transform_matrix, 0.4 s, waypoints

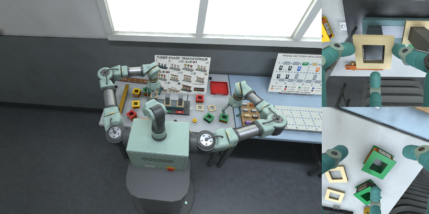R 427 -448 93, 1 0 -100, -98 20 -1, 85, tips 0 -51 147, 44 25 147, -44 25 147. L 477 96 151, -2 1 -100, 51 -86 -2, 55, tips 0 35 147, 34 -21 147, -27 -16 146. Base. Camera -364 -79 1175, 58 9 -81, 11 -99 -3
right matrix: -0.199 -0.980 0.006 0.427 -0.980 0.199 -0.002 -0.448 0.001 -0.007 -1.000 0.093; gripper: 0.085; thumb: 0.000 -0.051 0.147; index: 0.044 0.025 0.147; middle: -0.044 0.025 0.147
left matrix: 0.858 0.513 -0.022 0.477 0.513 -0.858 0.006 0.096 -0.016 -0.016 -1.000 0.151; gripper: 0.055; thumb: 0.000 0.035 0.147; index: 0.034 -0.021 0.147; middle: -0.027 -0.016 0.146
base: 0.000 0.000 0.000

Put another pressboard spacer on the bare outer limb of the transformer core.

right matrix: -0.199 -0.980 0.006 0.427 -0.980 0.199 -0.003 -0.448 0.002 -0.007 -1.000 0.093; gripper: 0.086
left matrix: 0.859 0.512 -0.002 0.477 0.512 -0.859 0.003 0.096 0.000 -0.003 -1.000 0.095; gripper: 0.040; thumb: 0.000 0.030 0.146; index: 0.027 -0.015 0.146; middle: -0.027 -0.015 0.147
base: 0.000 0.000 0.001
